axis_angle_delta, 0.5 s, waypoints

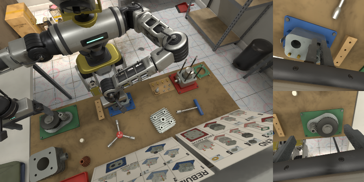R 283 -349 224, 0 0 -100, 0 -100 0, 110. L 323 -33 82, 0 0 -100, -5 -100 0, 9. Base. Camera 590 -49 736, -40 21 -89, 47 88 -1

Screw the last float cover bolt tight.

right position: 0.0 0.0 0.0; rotation: 0.28 -0.87 -0.41 0.1
left position: -0.5 -0.7 0.0; rotation: 0.00 0.00 -1.00 62.1; gripper: 0.6
base: 0.0 0.0 0.0
